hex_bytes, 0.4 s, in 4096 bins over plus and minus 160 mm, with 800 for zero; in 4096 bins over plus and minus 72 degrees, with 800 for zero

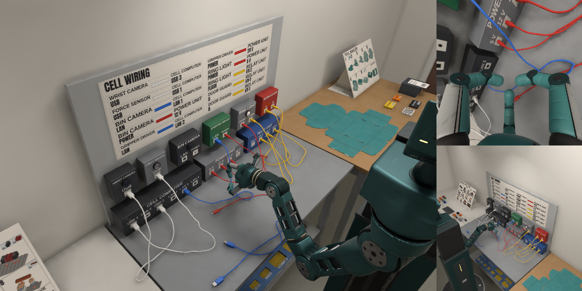R 63 866 895, -48 71 51, 49 70 -52, 23, tips 0 -20 137, 18 10 136, -17 10 136. Base. Camera 976, 1 61 79, 100 -1 0

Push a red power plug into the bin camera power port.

800800800800800800D808008008008008008008008008009217FF7F2
